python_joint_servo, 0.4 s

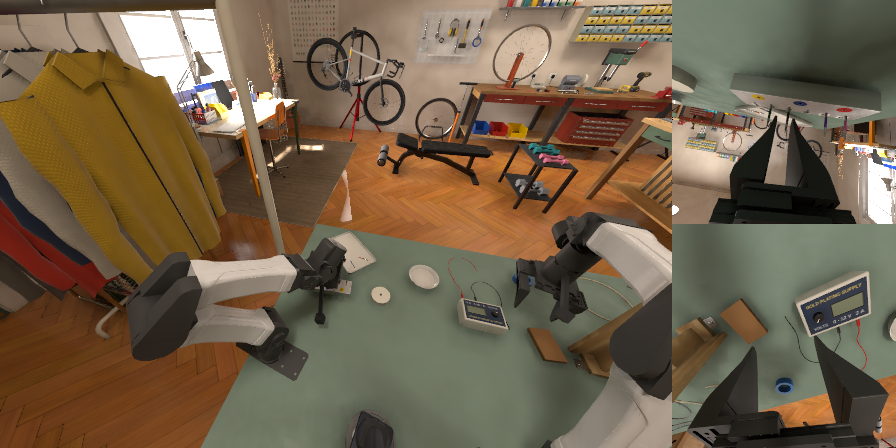R joints 1 24 76 79 89 3, 399 -292 118, 2 1 -100, 4 100 2, 75. L joints 25 -33 155 14 111 22, 308 236 45, 74 5 -67, -9 100 -2, 19. Camera -84 37 655, 69 33 -65, 43 -90 0
right.servo_j([0.009, 0.412, 1.333, 1.374, 1.556, 0.047])
right.gripper.move(0.075)
left.servo_j([0.432, -0.574, 2.711, 0.238, 1.934, 0.378])
left.gripper.move(0.019)

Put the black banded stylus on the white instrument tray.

left.servo_j([0.426, -0.557, 2.729, 0.200, 1.934, 0.377])
